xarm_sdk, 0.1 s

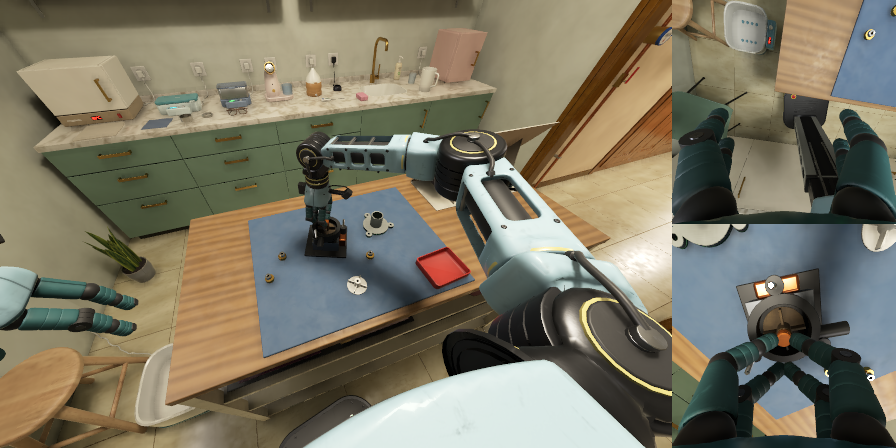R 561 -219 107, 0 0 -100, -74 67 0, 10, tips 19 -13 130, 19 13 130, -19 5 130, -19 -5 130. L 353 213 295, 0 0 -100, 0 -100 0, 112, tips 19 66 131, 19 -66 131, -19 -66 131, -19 66 131. Base. Head -28 47. Camera 126 -38 584, 60 -33 -73, -47 -88 0
right.set_servo_cartesian([561.3, -219.3, 107.2, -179.9, 0.1, -131.8])
right.set_gripper_position(74)
right.move_thumb(18.8, -12.8, 129.6)
right.move_index(18.6, 13.1, 130.2)
right.move_middle(-18.6, 4.9, 130.3)
right.move_ring(-18.6, -5.1, 130.2)
left.set_servo_cartesian([352.9, 213.1, 295.5, 180.0, 0.2, 0.0])
left.set_gripper_position(850)
left.move_thumb(18.6, 66.1, 131.0)
left.move_index(18.6, -66.1, 131.1)
left.move_middle(-18.6, -66.1, 131.1)
left.move_ring(-18.6, 66.1, 131.0)
base.move(0.0, 0.0, 0.0)
head.move(-28.3, 46.5)

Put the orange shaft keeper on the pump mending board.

right.set_servo_cartesian([561.3, -219.6, 110.7, -179.8, 0.0, -131.8])
right.set_gripper_position(0)
right.move_thumb(18.8, 2.7, 122.1)
right.move_index(18.6, -12.4, 116.3)
right.move_middle(-18.6, -20.6, 113.7)
right.move_ring(-18.6, 20.7, 113.3)
left.set_servo_cartesian([352.3, 213.4, 295.6, 180.0, 0.1, 0.0])
base.move(0.0, -0.1, 0.0)
head.move(-28.2, 46.5)
